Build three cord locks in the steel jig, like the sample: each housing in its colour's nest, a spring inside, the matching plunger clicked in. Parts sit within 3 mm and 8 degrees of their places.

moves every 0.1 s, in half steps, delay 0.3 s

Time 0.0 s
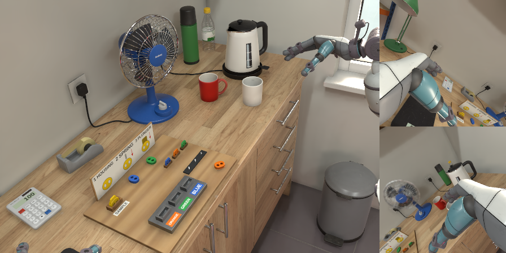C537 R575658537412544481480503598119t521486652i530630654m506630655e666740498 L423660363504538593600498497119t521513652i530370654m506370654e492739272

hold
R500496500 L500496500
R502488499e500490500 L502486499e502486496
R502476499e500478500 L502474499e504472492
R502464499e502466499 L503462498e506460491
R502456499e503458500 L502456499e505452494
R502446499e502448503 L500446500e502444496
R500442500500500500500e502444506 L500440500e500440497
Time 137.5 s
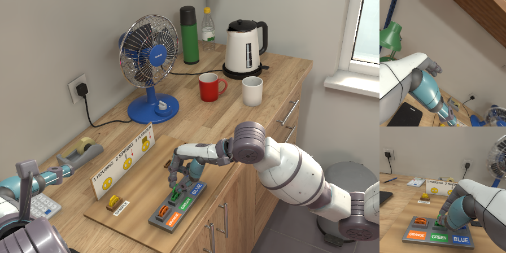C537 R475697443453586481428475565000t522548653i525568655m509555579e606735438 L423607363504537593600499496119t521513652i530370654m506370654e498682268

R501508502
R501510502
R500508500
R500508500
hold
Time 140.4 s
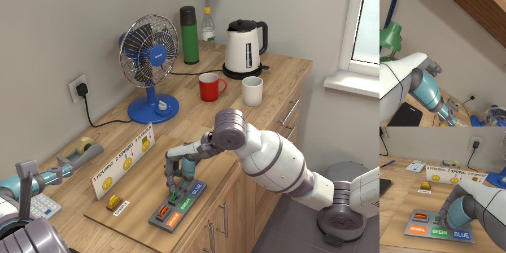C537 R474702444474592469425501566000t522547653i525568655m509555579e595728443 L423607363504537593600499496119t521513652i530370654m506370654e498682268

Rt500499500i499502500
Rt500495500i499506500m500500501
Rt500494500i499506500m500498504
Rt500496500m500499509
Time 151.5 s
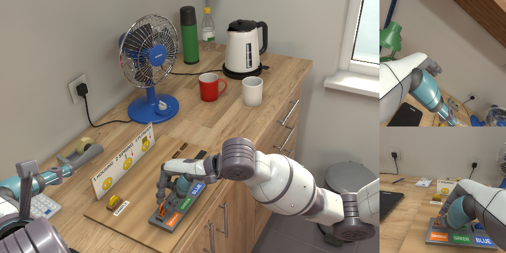C537 R467699430453586481429475566000t521548653i524568656m509556578e600733436 L423607363504537593600499496119t521513652i530370654m506370654e498682268

R503504498
R503504498
R500502500495500494500e489490516
R492500503487498480500e463468541
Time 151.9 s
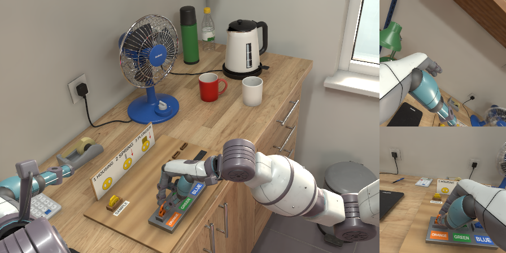C537 R467700430452586481429475566000t521548653i524568656m509556578e601734436 L423607363504537593600499496119t521513652i530370654m506370654e498682268

R488500507481498469500e440454546
R484500509480500465500e429454529
R489502506485500471500
hold
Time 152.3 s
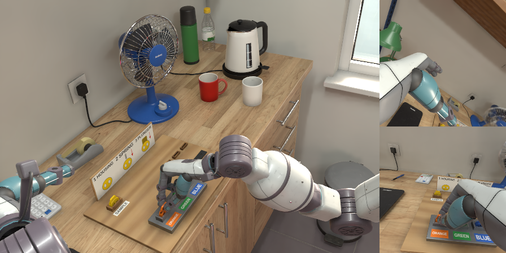C537 R467700430460588476427485566000t521548653i524568656m509556578e599731439 L423607363504537593600499496119t521513652i530370654m506370654e498682268

hold
R501498502499500498500
hold
hold
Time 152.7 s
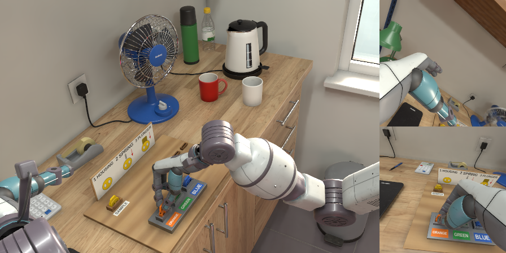C537 R466701430474591468426502567000t521548653i524568656m509556578e588725443 L423608363504537593600498496119t521513652i530370654m506370654e498682268

hold
R500502500
R500504500501500502500
R500508500
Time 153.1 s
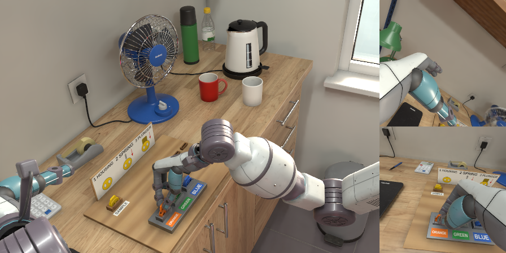C537 R466701431474591468426503567000t521548653i524568656m509556578e588725443 L423607363504537593600499496119t521513652i530370654m506370654e498682268

R498508501t502505499i501493498
Rt500502499i500498499
Rt500500499i500501500
Rt500499500
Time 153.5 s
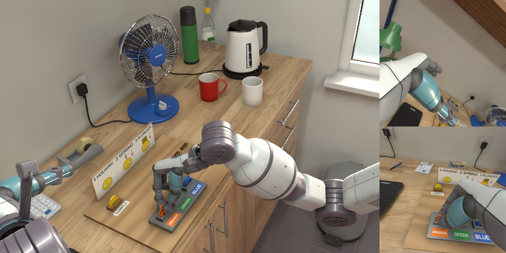C537 R466701430474591468426502567000t521548653i524568656m509556578e589725443 L423607363504537593600499496119t521513652i530370654m506370654e498682268

Ri500501500
Rt500499500i500501500
Rt500497500i499503500
Rt500494500i499507500m500499504
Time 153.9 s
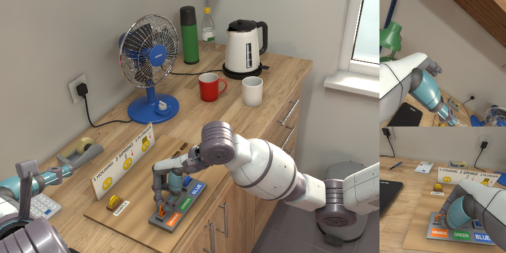C537 R466702431474591468426502567000t521546653i524570656m509556578e589725443 L423607363504537593600499496119t521513652i530370654m506370654e498682268

Rt500494500i499507499m500500506
Rm500499510
Ri500502500m500501506
Rm499501505
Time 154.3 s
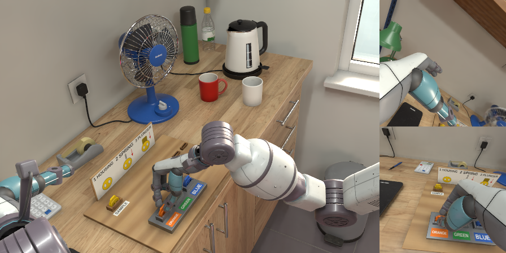C537 R466702431474591468426502567002t521542653i524574656m509555580e589725443 L423607363504537593600499496119t521513652i530370654m506370654e498682268

Ri500499500m500500503
R500496500m500500503
R500492500m500500502
R500490500m500500502
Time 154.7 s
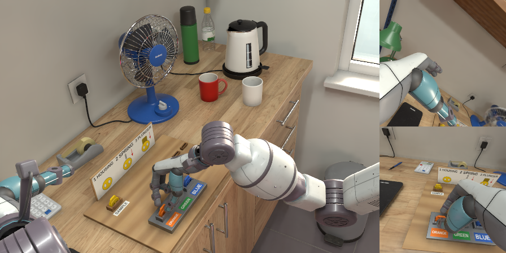C537 R466702431474591468426502567007t521540653i524577655m509556588e589725443 L423607363504537593600499496119t521513652i530370654m506370654e498682268

R500488500
R499488498t500504500i500497500m500499502
R499490498t500505500i500495500
R500494500t500505500i500495500
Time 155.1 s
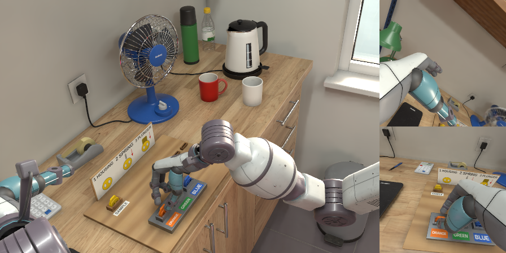C537 R466701431474591468426502567006t521540653i524576655m509555591e588725443 L423607363504537593600499496119t521513652i530370654m506370654e498682268

R500498500t500505500i501494500
R500502500t500505500i501494500
Rt500505500i501494500
R500504500t500505500
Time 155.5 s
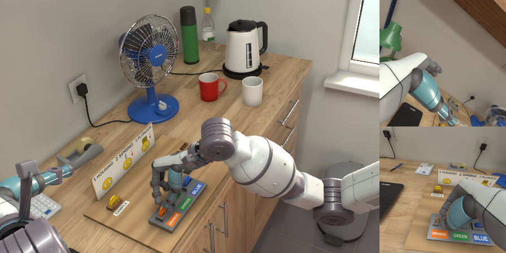C537 R466699431474591468426502567000t521544653i524572655m509554593e587724443 L423607363504537593600499496119t521513652i530370654m506370654e498682268

Rt500503499i500496499m500500499
Rt501507498i501491498m500500497
Rt501505498i501494498m500499496
Rm500500496
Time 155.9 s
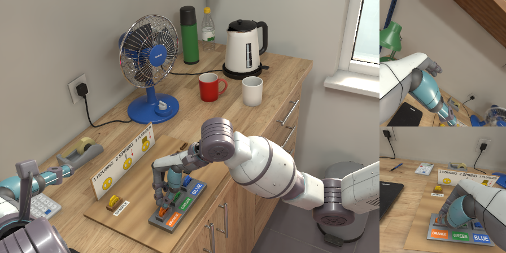C537 R466699431474591468426502567000t521549654i525567656m509554593e587724443 L423607363504537593600499496119t521513652i530370654m506370654e498682268

Rt500503499i500499499m500500497
Ri500501500m500501500
R500502500t500504499m500500502
R500508500m500500503
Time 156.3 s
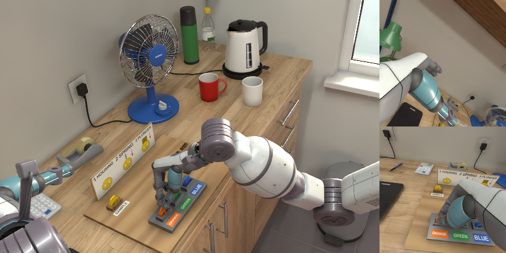C537 R466699431474591468426502567000t521547654i525563655m509554588e587724443 L423607363504537593600499496119t521513652i530370654m506370654e498682268

R500514500t500503499i500502500m500500503
R502516499
R502514499
R500516500t501509497i501496498m500500499
R500518500
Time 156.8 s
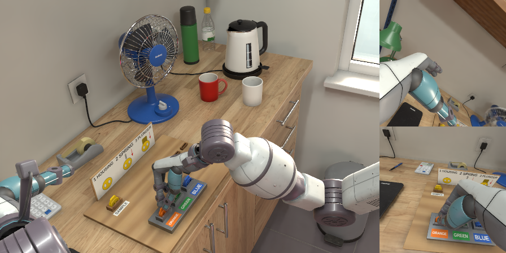C537 R466701431474591468426502567000t521547654i526563655m509554591e588725443 L423607363504537593600499496119t521513652i530370654m506370654e498682268

Rm500500498
Rt500510498i500497499
hold
Rt501511498m500500499
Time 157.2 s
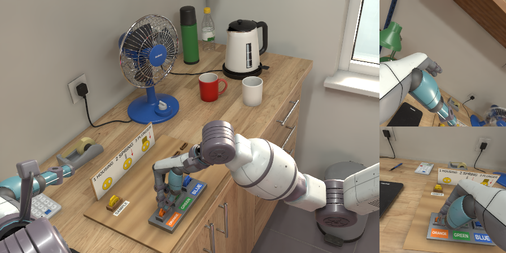C537 R466701431473591468426501567000t521547654i526560654m509554591e589725443 L423607362504537593600499496119t521513652i530370654m506370654e499682268

hold
R499520498
R499522498
R499526498
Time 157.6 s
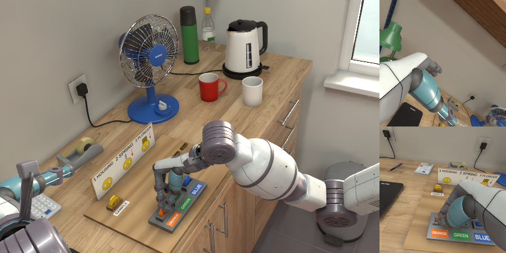C537 R466701431473591468426501567000t521547654i526561654m509554589e589725443 L423607362504537593600499496119t521513652i530370654m506370654e499682268

hold
R500526500
R499528498
hold
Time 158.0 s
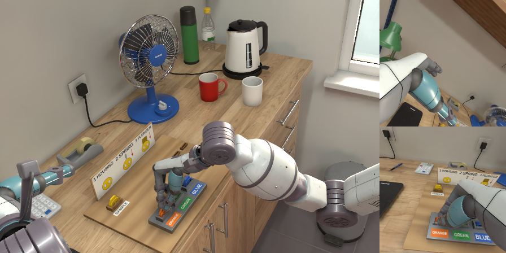C537 R466701431473591468426501567000t520547654i526560654m509554589e589725443 L424607362504537593600499496119t521513652i530370654m506370654e498682268

R500530497i500497499
hold
hold
R499530498
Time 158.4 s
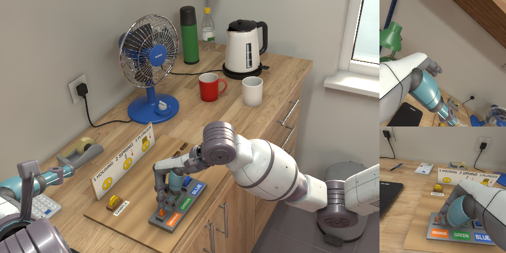C537 R466701431472591468426501567000t520547655i526560654m509554589e589726442 L424607362504537593600499496119t521513652i530370654m506370654e499682268

hold
hold
R497498500
R499492498
R496484498t502506498i500501500m500500501
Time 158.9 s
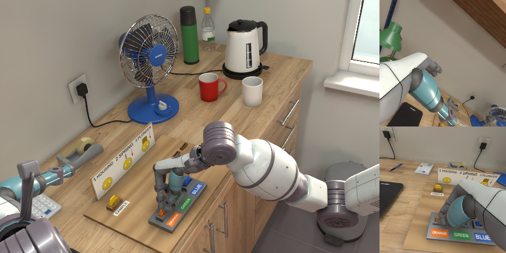C537 R466701431472591468426501567000t521547654i526560654m509554589e590726442 L424607362504537593600499496119t521513652i530370654m506370654e499682268

R502476499t502506498m500500503
R506466505501500502500t502501499i499506501m500500504
R514468512502500503500t502498499i498513502
R524470522504500505500t502495499i498516502
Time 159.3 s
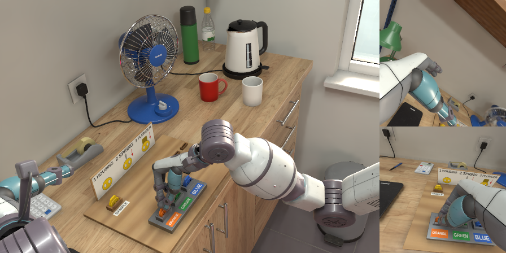C537 R466700431474591468426502567000t520547654i526562654m509554589e588725443 L423608363504537593600498496119t521513652i530370654m506370654e498682269

R534466532505500506500t501492499i498512500
R547462545503500508500t500489500i498515500
R557456555504500509500t500489500i498512499
R566454560506500511500t500488500i498512499
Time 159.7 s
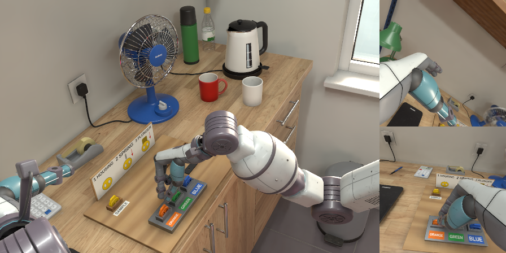C537 R468693433472591470426499567000t521545653i525570656m509554593e587723445 L423607362504537593600499496119t521513652i530370654m506370654e498682268

R571454564506500511500t500488500i499510499e556498550
R570462565507500510500t500491500i499509499e559498548
R565468561506500508500t500494500
R555478551505500506500
